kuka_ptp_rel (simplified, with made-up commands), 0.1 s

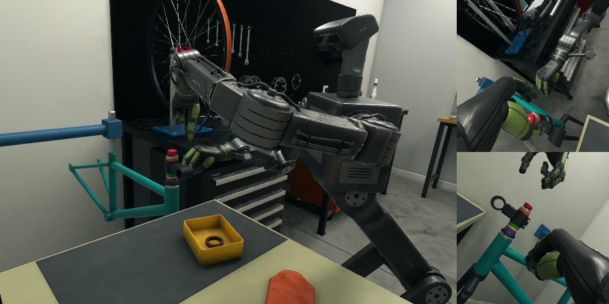R joints 6 36 -23 128 -164 32 -158, 482 -109 36, 63 36 -69, 61 33 72, 0, tips 14 41 124, 21 51 126, 4 50 125, -12 51 122, -28 53 109. L joints 102 27 -81 87 114 -71 -23, 472 3 200, 1 0 -100, -10 100 0, 50, tips 15 -14 124, 23 -79 126, 6 -79 126, -10 -40 66, -22 -39 60. Torso joints 348. Base. Camera 414 896 414, -6 -96 -28, -100 4 6

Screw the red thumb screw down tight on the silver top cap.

R: PTP_REL {A1 -0.41, A2 0.14, A3 0.22, A4 0.48, A5 -0.08, A6 0.12, A7 0.10}
L: PTP_REL {A1 1.47, A2 1.48, A3 -0.35, A4 3.94, A5 -1.61, A6 1.14, A7 5.84}
L: GRIP(50.0)
